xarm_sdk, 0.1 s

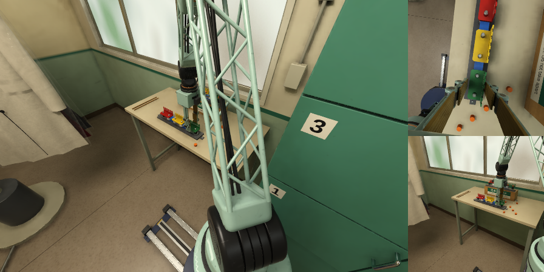R 552 -402 65, 0 0 -100, 0 -100 0, 53. Base. Camera 31 144 665, 45 -58 -68, -79 -61 0
arm.set_servo_cartesian([551.7, -402.5, 64.7, 179.9, 0.1, -0.3])
arm.set_gripper_position(255)
base.move(0.0, 0.0, 0.0)

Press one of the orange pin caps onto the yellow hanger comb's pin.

arm.set_servo_cartesian([551.7, -402.5, 71.3, 179.9, 0.1, -0.3])
